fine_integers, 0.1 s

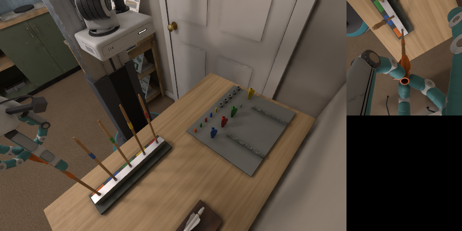R 500 -459 405, 0 0 -100, 1 -100 0, 9, tips 0 -12 132, 92 -30 144, 8 11 132, -8 11 133, -93 -30 143. Base. Camera 889 -357 718, -50 41 -76, 72 68 -11
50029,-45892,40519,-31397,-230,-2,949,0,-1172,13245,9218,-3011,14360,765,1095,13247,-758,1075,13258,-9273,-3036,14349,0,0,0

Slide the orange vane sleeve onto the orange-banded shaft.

49958,-45869,38802,-31403,-218,-17,0,0,-808,12981,9250,-3033,14342,457,872,13030,-364,783,12957,-9212,-3031,14297,1,11,1
